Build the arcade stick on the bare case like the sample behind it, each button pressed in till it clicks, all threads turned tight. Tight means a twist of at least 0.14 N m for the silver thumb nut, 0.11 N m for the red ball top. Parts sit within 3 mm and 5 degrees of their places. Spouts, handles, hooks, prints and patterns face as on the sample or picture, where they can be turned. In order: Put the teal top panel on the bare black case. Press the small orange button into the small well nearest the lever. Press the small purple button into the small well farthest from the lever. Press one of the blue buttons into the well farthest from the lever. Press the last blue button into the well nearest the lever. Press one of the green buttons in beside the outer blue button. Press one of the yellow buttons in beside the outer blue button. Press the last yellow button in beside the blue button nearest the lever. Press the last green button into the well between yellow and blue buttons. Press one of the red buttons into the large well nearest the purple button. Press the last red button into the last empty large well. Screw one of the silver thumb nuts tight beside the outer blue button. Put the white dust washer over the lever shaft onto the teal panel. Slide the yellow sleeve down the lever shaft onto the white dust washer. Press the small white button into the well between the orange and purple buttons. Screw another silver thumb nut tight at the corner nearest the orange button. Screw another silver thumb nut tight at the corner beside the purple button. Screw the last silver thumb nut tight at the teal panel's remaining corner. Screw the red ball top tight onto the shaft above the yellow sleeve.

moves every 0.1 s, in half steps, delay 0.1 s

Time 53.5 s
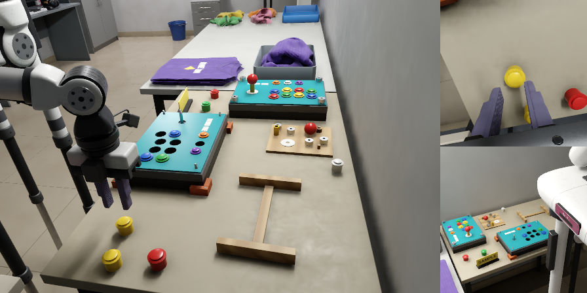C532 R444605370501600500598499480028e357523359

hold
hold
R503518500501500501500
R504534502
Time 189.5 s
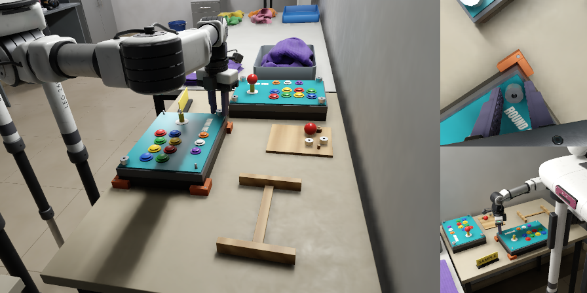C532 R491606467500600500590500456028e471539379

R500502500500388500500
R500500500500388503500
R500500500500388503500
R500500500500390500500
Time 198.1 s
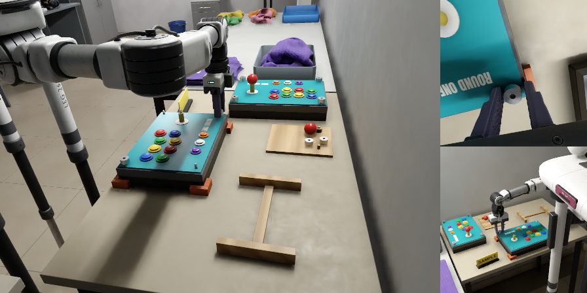C532 R491606467500600500515500599028e471540379

R500500500499390501500
R500500500500390503500
R500500500500388503500e500506500
R501500499500392500500
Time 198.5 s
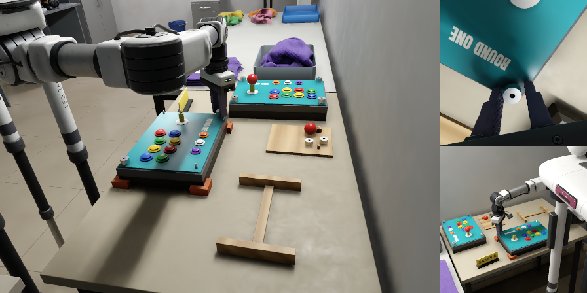C532 R491606467500600500437500577028e471540380

R500500500500426500500
R500500500500470500500
hold
R500500500500500500472
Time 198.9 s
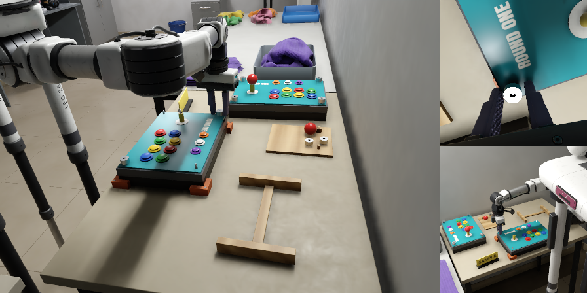C532 R491606467500600500406500533028e471540380

hold
hold
hold
R499500499500504500500
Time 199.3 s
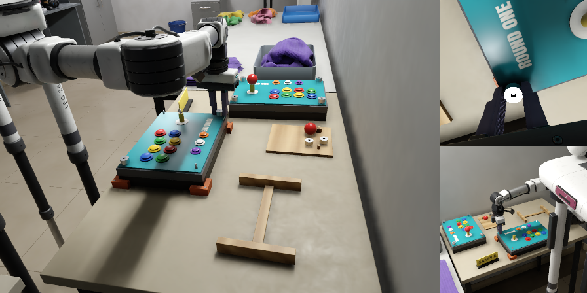C532 R491606467500600500406500533021e471540379

R499500499500538500500
R499500499500582500500
R500500500500606500500
R499500499500612500500e500504500
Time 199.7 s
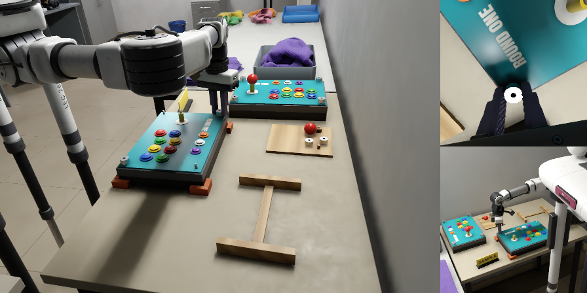C532 R491606467500600500419500559021e471540379

R497500500500612497500
R497500500500610497500
R499500501499610499500
R499500501500612500500
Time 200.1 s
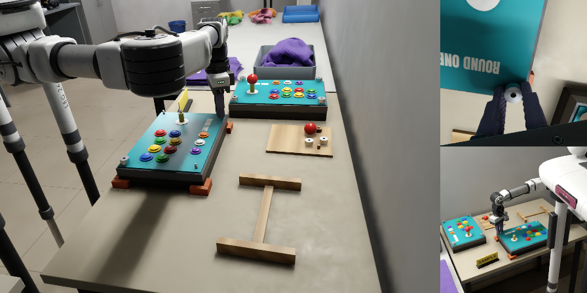C532 R491606467500600500490500599021e471540379

R499500501500612500500
R499500501500612500500e500502500
R499500501500612497500
R499500501500610497500
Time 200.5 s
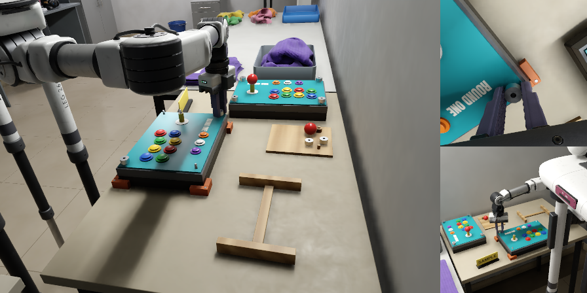C532 R491606467499600500567500574021e471540379

R498500504501610499500e500502500
R500500503501612499500
R500500503500612497500
R500500503500610497500e501504501
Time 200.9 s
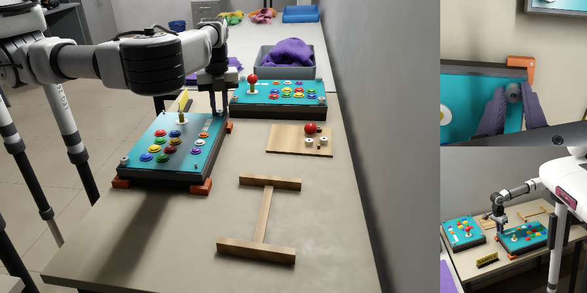C532 R491606467499600500600501500021e471540379

R500500503500610497500
R500500503500612497500
R501500504500612497500
R503500503500610497500
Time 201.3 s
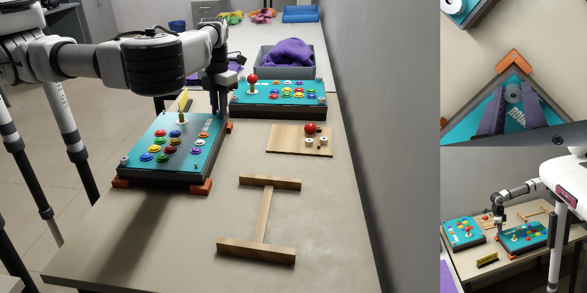C532 R491606467499600500567500426021e471540379

R501500501500610497500
R501500501499612496500
R501500501499612496500
R501500501500610497500e500500500
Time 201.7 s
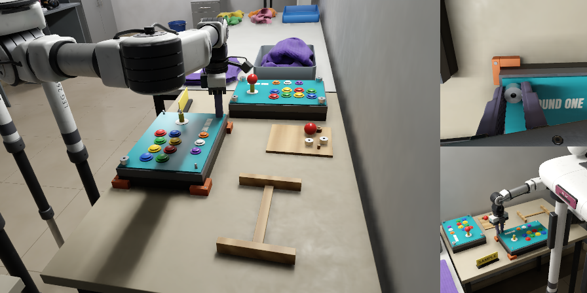C532 R491606467499600500490500400021e471539379

R501500501499610499500
R501500501499612499500
R501500501500612497500
R500500500500608497500e500504500
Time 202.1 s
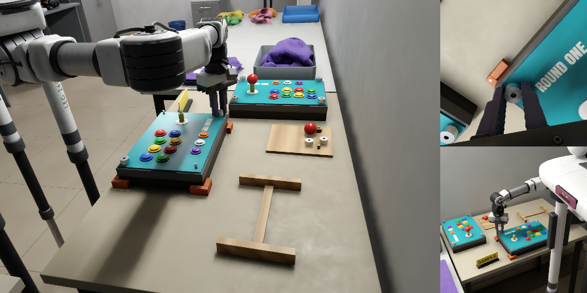C532 R491606467500600500420500440021e471539380

R500500500501574499500
R500500500500530500500
R500500500500506500500
hold
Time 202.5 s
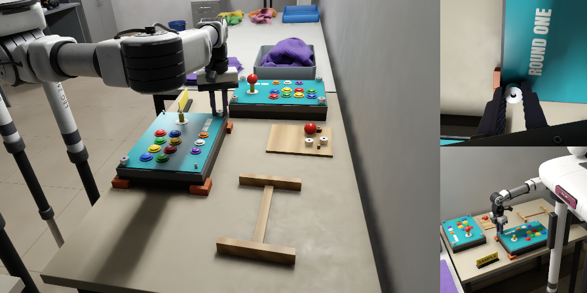C532 R491606467500600500401500490021e472539380

R500500500500500500510
R500500500500500500508
hold
hold
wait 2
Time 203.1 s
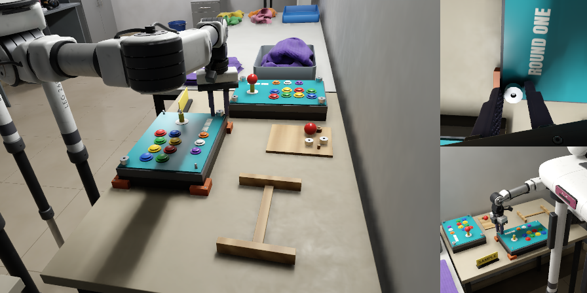C532 R491606467500600500400500490029e472539380

R500500500500496500500
R500500500500462500500
R500500500500420500500
R500500500501396501500
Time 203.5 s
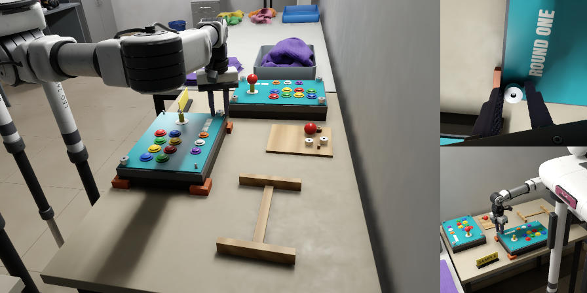C532 R491606467500600500402500479029e471539380

R500500500500390503500
R500500500499388501500
R500500500500388500500
R500500500500388500500
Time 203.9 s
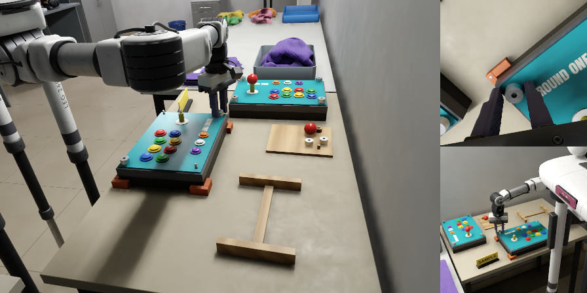C532 R491606467500600500448500415029e472539380

R500500500500390500500e500506500
R500500500500390503500
R500500500500390503500
R500500500500388500500
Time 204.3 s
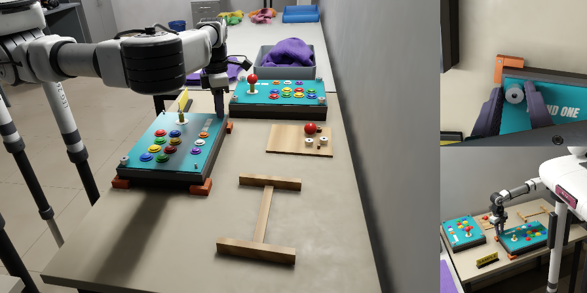C532 R491606467500600500528500404029e471540380

R500500500500388500500
R500500500499390501500
R500500500500390503500e500506500
R500500500501388501500
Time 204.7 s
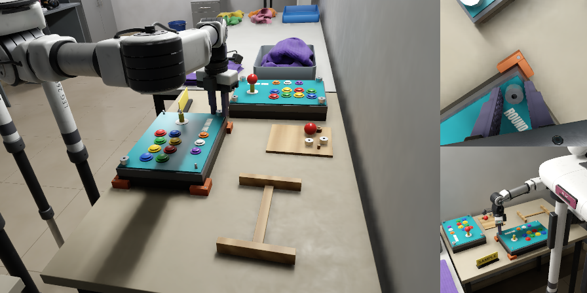C532 R491606467500600500590500456029e472539380

R501500499501388501500
R500500500499390501500
R500500500499390501500
R500500500500388500500
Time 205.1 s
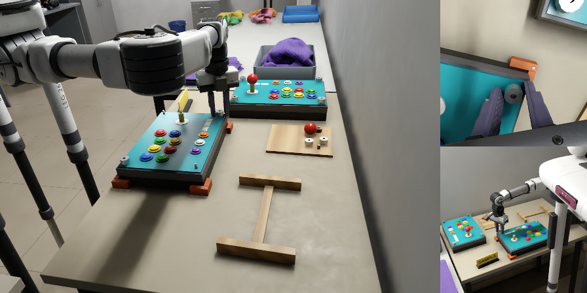C532 R491606467500600500593500537029e471540380

R500500500501390501500e500508500
R500500500500390503500
R500500500499388501500
R500502500500388500500
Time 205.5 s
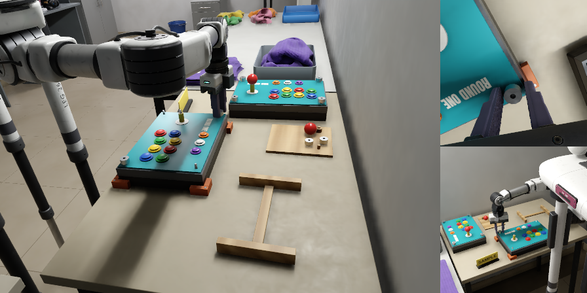C532 R491606467500600500535500594029e471540379

R500500500500390500500
R500500500499390501500e501508501
R500500500499388501500
R500500500500388503500
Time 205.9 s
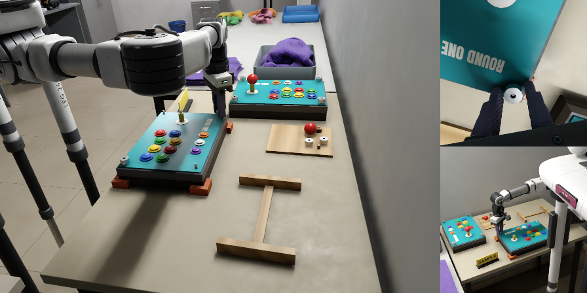C532 R491606467500600500454500589029e471541379

R499500499500392503500
R500500500500428500500
R500500500500470500500
R500500500500494500500
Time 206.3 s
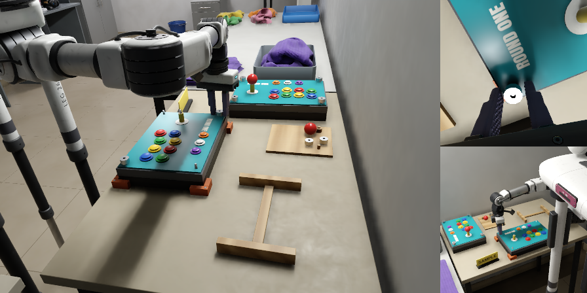C532 R491606467500600500407500536029e471540379

R500500500500500500471
hold
hold
hold
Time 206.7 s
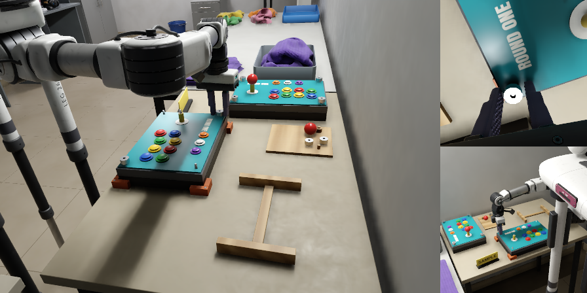C532 R491606467500600500406500533029e471540379

hold
hold
R500500500500504500500
R500500500500538500500
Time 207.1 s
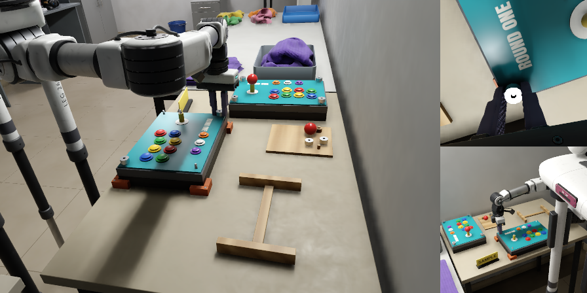C532 R491607467500600500406500534020e471540379

R500500500500582500500
R500500500501604499500
R500500500500610497500
R499500501499612499500e501508501
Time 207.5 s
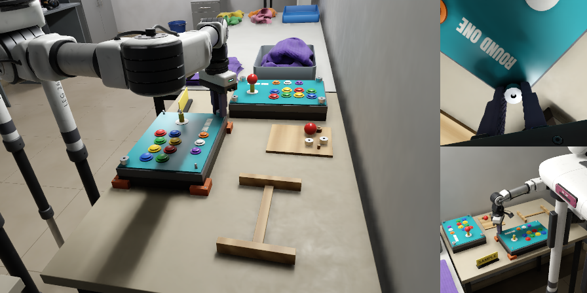C532 R491607467500600500442500581020e471540379

R499500501500612500500
R499500501501610499500
R500500500501610499500
R500500500500610500500
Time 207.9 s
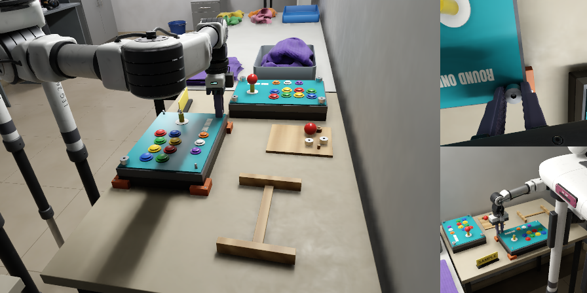C532 R491607467500600500521500598019e471541379

R499500501500612500500
R499500501499612499500
R499500501499610499500
R499500501501610499500
